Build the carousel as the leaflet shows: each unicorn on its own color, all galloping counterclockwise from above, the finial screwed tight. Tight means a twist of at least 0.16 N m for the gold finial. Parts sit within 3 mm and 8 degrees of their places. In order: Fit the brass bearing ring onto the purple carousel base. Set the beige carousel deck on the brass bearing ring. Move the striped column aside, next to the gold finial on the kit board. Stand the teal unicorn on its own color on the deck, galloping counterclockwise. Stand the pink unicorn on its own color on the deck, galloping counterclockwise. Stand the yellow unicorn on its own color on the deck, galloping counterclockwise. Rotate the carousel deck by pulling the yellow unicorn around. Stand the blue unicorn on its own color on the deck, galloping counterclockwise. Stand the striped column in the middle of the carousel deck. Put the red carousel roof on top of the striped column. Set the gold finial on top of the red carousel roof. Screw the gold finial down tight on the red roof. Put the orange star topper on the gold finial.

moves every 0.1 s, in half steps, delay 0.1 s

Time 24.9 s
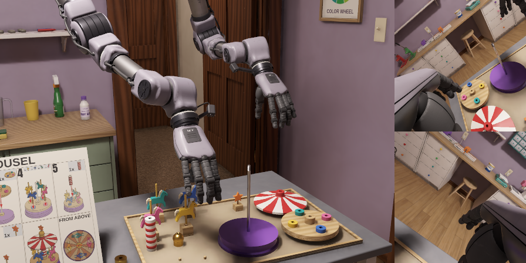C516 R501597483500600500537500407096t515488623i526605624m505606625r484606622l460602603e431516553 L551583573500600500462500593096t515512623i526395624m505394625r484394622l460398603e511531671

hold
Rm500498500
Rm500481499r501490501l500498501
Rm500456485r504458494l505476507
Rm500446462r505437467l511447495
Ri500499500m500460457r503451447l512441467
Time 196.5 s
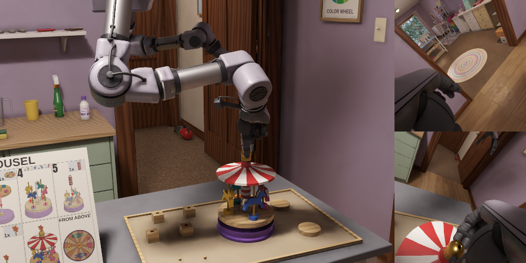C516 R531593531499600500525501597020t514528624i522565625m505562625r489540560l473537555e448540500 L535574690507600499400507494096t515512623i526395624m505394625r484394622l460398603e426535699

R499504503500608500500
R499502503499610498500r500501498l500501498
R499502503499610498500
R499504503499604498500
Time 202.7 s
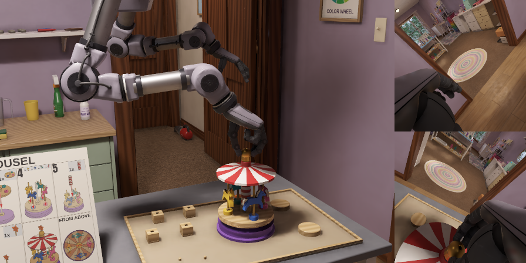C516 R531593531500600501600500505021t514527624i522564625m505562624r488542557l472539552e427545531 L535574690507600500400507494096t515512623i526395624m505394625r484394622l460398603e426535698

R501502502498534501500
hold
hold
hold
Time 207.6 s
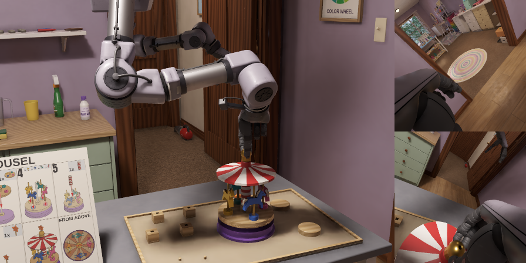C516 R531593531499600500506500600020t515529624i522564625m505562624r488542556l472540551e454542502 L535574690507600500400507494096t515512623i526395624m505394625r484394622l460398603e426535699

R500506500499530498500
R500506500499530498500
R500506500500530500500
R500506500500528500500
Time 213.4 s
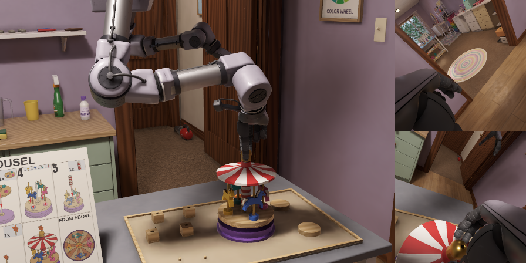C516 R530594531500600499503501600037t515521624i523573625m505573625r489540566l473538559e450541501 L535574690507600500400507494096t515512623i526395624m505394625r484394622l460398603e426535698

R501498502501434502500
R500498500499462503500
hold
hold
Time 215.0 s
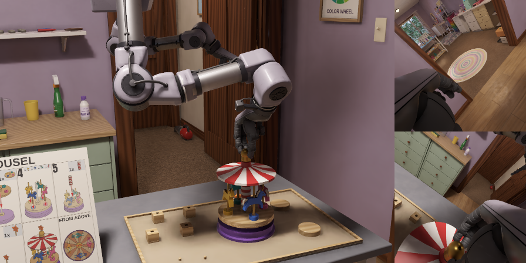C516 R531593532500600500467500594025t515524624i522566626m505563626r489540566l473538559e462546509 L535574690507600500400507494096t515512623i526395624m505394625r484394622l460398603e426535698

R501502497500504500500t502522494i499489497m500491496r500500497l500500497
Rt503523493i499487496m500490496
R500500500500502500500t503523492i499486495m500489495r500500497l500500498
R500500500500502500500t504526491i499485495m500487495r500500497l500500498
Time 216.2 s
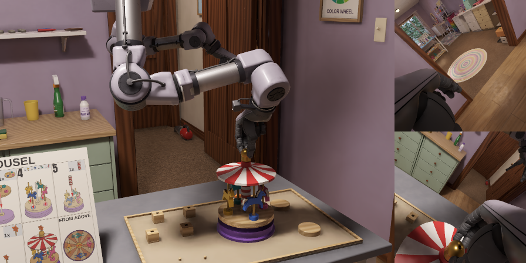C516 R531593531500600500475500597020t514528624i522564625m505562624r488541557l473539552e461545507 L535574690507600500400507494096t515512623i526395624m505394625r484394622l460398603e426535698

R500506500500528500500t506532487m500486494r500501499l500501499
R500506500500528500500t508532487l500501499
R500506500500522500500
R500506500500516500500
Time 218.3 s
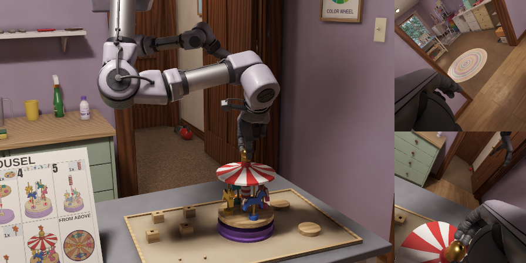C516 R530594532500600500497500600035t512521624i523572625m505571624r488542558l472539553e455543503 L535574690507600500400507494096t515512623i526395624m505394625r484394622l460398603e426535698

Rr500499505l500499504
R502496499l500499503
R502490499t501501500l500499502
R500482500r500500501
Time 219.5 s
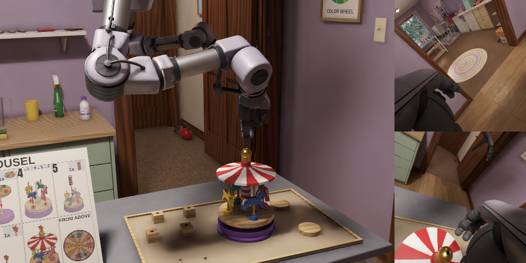C516 R531583530501600501518499598048t515516625i523578626m505579625r489540566l473537559e450534490 L535574690507600500400507494096t515512623i526395624m505394625r484394622l460398603e426535699

R500482489502536495500
R501484488502536495500
R501484488502536495500
R501484487502538495500
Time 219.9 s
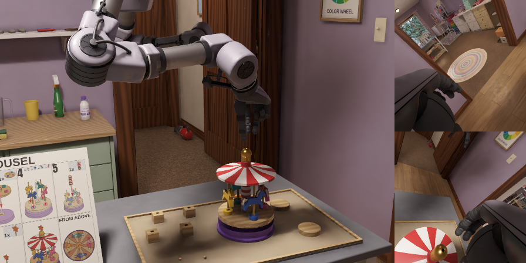C516 R531579528505600501544497590048t515516625i523578626m505579625r489540566l473537559e444524481 L535574690507600499400507494096t515512623i526395624m505394625r484394622l460398603e426535699

R500484485500536496500
R500486485500536496500
R500486485500536496500
R500486485500538496500
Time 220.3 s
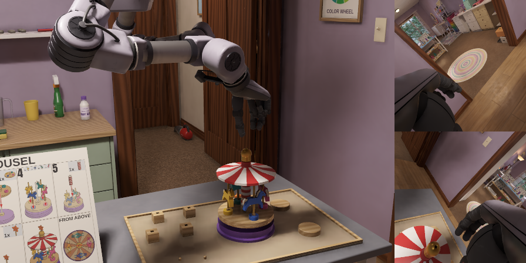C516 R532575525508600500566495575048t515516625i523578626m505579625r489540566l473537559e439515476 L535574690507600500400507494096t515512623i526395624m505394625r484394622l460398603e426535699

R502488484498536495500
R501488482498536495500
R501488482498538496500
R501490482498536496500
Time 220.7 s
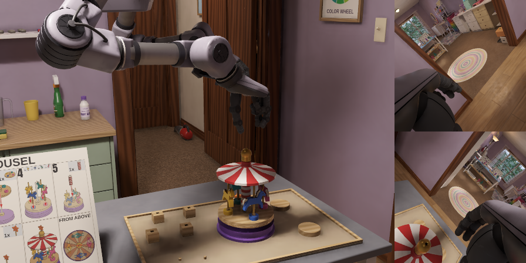C516 R532572521511599497584492554048t515516625i523578626m505579625r489540566l473537559e433514477 L535574690507600500400507494096t515512623i526395624m505394625r484394622l460398603e426535699

R499492483498536496500
R500492480498538495500
R500492480496538495500
R501492482497536497500
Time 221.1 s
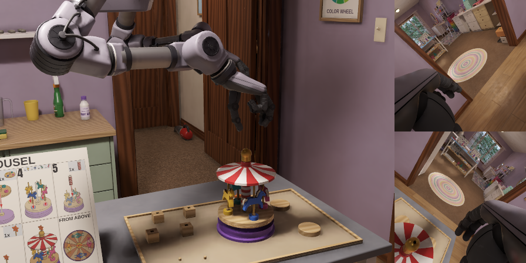C516 R532570517512599493595490529048t515516625i523578626m505579625r489540566l473537559e427520485 L535574690507600500400507494096t515512623i526395624m505394625r484394622l460398603e426535698

R503492481497536497500
R502494479497536497500
R500496480497536497500
R502496479495536498500
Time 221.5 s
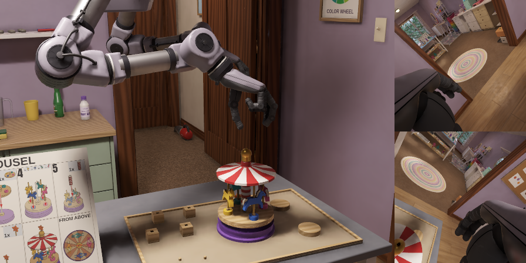C516 R532569513512599488599488502048t515516625i523578626m505579625r489540566l473537559e423530498 L535574690507600500400507494096t515512623i526395624m505394625r484394622l460398603e426535698

R502496479495536498500
R502498479495538498500
R501502478495536498500
R504504479495536498500
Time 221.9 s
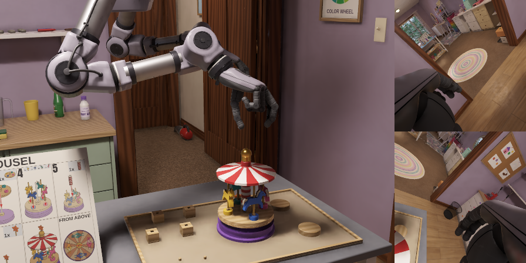C516 R532568508510598482596486476048t515516625i523578626m505579625r489540566l473537559e425539512 L535574690507600500400507494096t515512623i526395624m505394625r484394622l460398603e426535698

R502504479496536500500
R503506481496538500500
R503508481496538500500
R503512483496536500500
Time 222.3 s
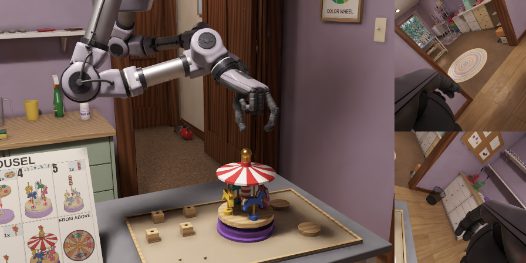C516 R533569503505597477586484451048t515516625i523578626m505579625r489540566l473537559e430545524 L535574690507600500400507494096t515512623i526395624m505394625r484394622l460398603e426535698

R503516483494536501500
R502516486494536501500
R502516490496532500500
R502514495496528502500
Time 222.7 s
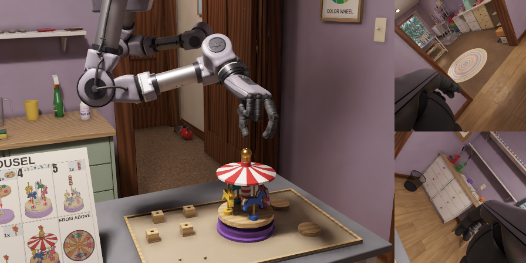C516 R533572500499596474569482430048t515516625i523578626m505579625r489540566l473537559e437549532 L535574690507600500400507494096t515512623i526395624m505394625r484394622l460398603e426535698

R501512497496522502500
R502508499498514501500
hold
hold
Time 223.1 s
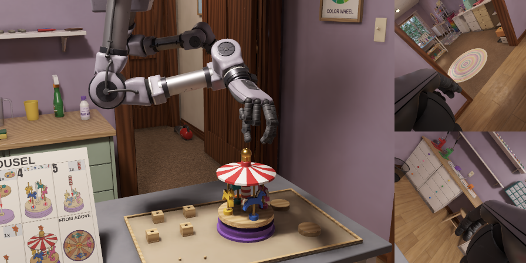C516 R533574499494596472557481420048t515516625i523578626m505579625r489540566l473537559e443551537 L535574690507600500400507494096t515512623i526395624m505394625r484394622l460398603e426535698

hold
hold
B501504498
B503513494
B505525489
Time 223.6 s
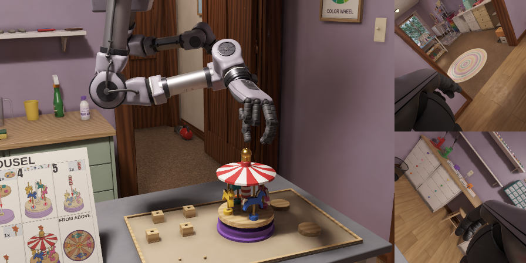C516 R533574499493596472557481420048t515516625i523578626m505579625r489540566l473537559e443551537 L535574690507600499400507495096t515512623i526395624m505394625r484394622l460398603e426535699

R500502504 B507535484
B510544479
B512551476
B513558473
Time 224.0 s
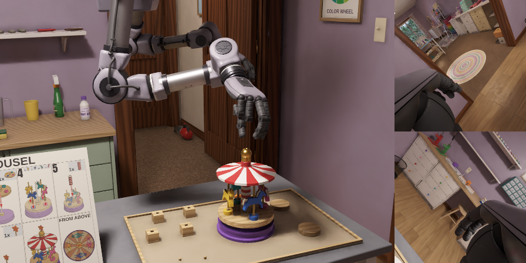C516 R530574511492596473552481417048t515516625i523578626m505579625r489540566l473537559e442551552 L543574702507600499400507500096t515512623i526395624m505394625r484394622l460398603e433535714

B514563470
B515565469
B515566469
B515565470
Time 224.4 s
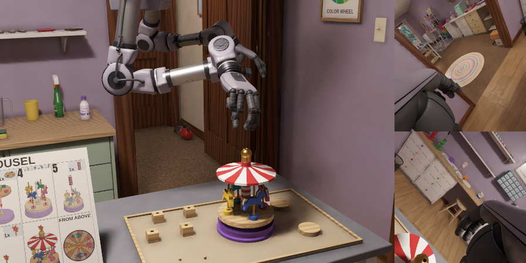C516 R528574531490596474545481413048t515516625i523578626m505579625r489540566l473537559e444551579 L557574720507600499401507509096t515512623i526395624m505394625r484394622l460398603e449535741

B513559472
B513555473
B511549477
B509540481
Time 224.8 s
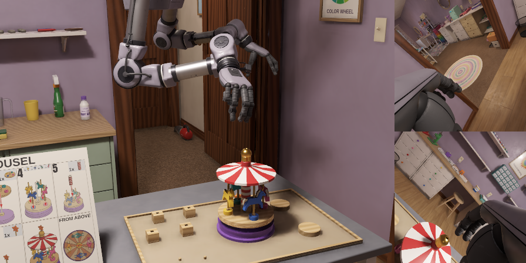C516 R527574551488596475537481409048t515516625i523578626m505579625r489540566l473537559e447551606 L573574737507600498402507517096t515512623i526395624m505394625r484394622l460398603e467535767

B506530486
B504520490
B502510496
hold
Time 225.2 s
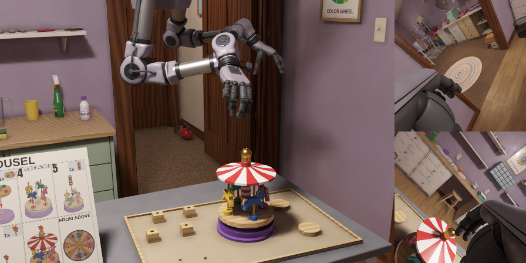C516 R527574560487596475534481408048t515516625i523578626m505579625r489540566l473537559e450551620 L580574744507600498402507521096t515512623i526395624m505394625r484394622l460398603e477535780

hold
hold
hold
R489490509t500501500i500498500m500499500
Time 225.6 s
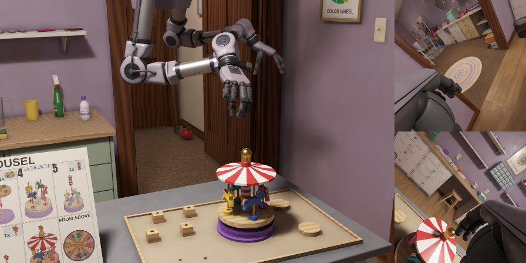C516 R528574560487596475534481408048t515516625i523578626m505579625r489540566l473537559e450551620 L580574744507600498402507521096t515512623i526395624m505394625r484394622l460398603e477535781

R478486519t500505500i499494500m500495500
R471514534i499493500m500495500
R472546545t500505500i499494500m500495500
R479574546t500504500m500495500
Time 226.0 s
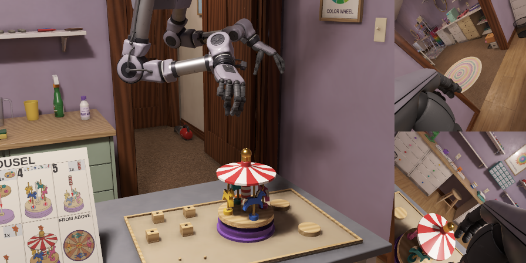C516 R523575565487596475534481408038t515520625i523572626m505574625r489540566l473537559e447550626 L580574744507600498402507521096t515512623i526395624m505394625r484394622l460398603e477535781

R489588535t500501500i500498500m500499500
R500596520500498500500t500508499i500495499m500496499r500500499l500500499
R508596508t500502500i500500499m500498500r500501500l500500501
R513598494l500500501
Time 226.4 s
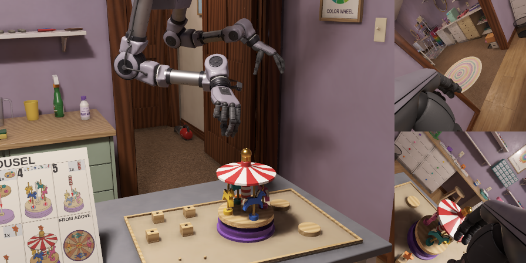C516 R521594572486596475534481408028t515525624i522567625m505570625r489540565l473537559e443548636 L580574744507600498402507521096t515512623i526395624m505394625r484394622l460398603e477535781

R518592481r500500501
R520592471
R522584466499498498500
R522578466
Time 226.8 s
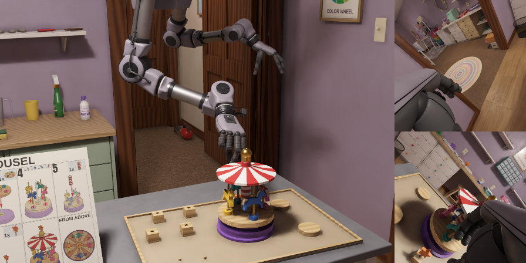C516 R525615567486596475535481408030t515524625i523570625m505569625r489540566l473537560e448550629 L580574744507600498402507521096t515512623i526395624m505394625r484394622l460398603e477535781

R519570470
R513556479
R506540489
R502520495
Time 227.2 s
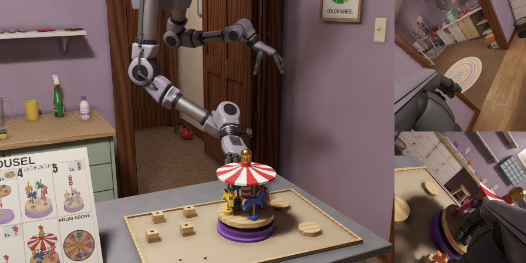C516 R529628562487596474535480409030t515524625i523570625m505569625r489540566l473537560e457552622 L580574744507600498402507521096t515512623i526395624m505394625r484394622l460398603e477535781

R501506497
hold
hold
R498514501t500503500m500498500
R498526501502500499500t500506500i500496500m500495500
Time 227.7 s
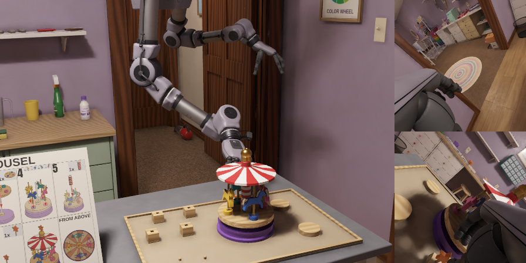C516 R529630561487596474535480409030t515524625i523570625m505569625r489540566l473537560e458552621 L580574744507600498402507521096t515512623i526395624m505394625r484394622l460398603e477535781

R500530500t500506500m500495500
R500528500t500505500i500496500m500495500
R500520500t500505500i500496500m500495500
R500510500t500505500i500496500m500495500
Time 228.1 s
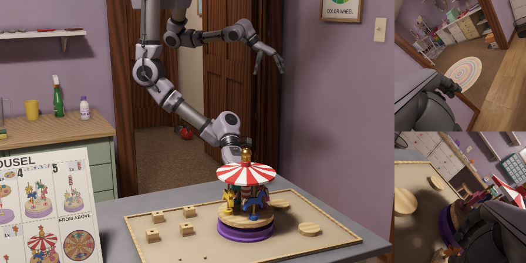C516 R529636561487596475535481408019t515531625i522566625m505564625r489540566l473537560e461553620 L580574744507600498402507521096t515512623i526395624m505394625r484394622l460398603e477535781

R500504500t500505500i500496500m500495500
Rt500505500i500496500m500495500
Rt500505500i500496500m500495500
Rt500505500i500496500m500494500
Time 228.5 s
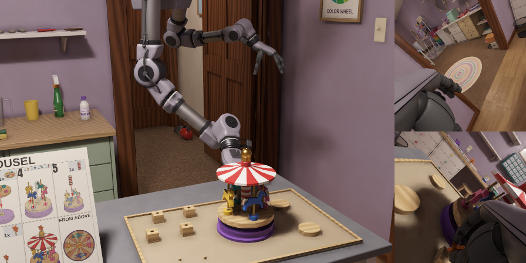C516 R529638561487596475535481408007t515537625i522561625m505557626r489540566l473537560e461553620 L580574744507600498402507521096t515512623i526395624m505394625r484394622l460398603e477535781

Rt500500499m500499499
Rt501508497i500498499m500497498r500500499l500500499
Rt501515494i500496498m500494496r500500497l500500497
Rt502519493i500494498m500492496
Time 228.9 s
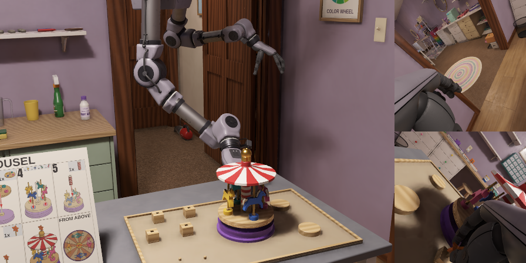C516 R529637561487596475535481408004t515537625i521558625m505555625r489540566l473537560e461553620 L580574744507600498402507521096t515512623i526395624m505394625r484394622l460398603e477535781

Ri499493498r500500497l500500497
Rr500500497l500500498
Ri499492497m500491496r500500497l500500498
Rr500500497l500500498
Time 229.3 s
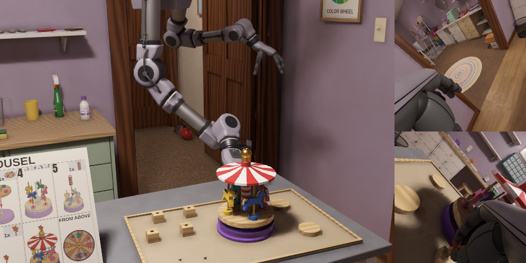C516 R529638561487596475535481408002t515540624i521558625m505555625r489540562l473537556e461553620 L580574744507600498402507521096t515512623i526395624m505394625r484394622l460398603e477535781

R500498500
R500488500r500501497l500501498
R500472500
R502456504
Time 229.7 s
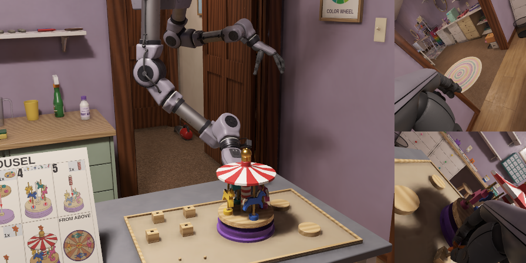C516 R529637561487596475535481408002t515539624i521558625m505555625r489540559l473538554e461553620 L580574744507600498402507521096t515512623i526395624m505394625r484394622l460398603e477535781

R501442508r500501498l500501498
R503426516
R503414521
R503406523
